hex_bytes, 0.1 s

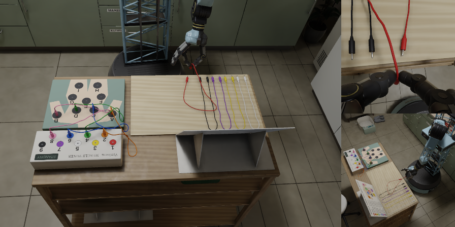R 175 1118 1182, -11 87 -49, -99 -8 8, 1, tips 0 -15 176, 30 97 176, 0 10 178, -30 95 175. Base. Camera 1970, 5 80 60, 100 -6 0

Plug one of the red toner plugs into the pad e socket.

8A487274B800800800FFF800800800800800800800800800800800800800800800
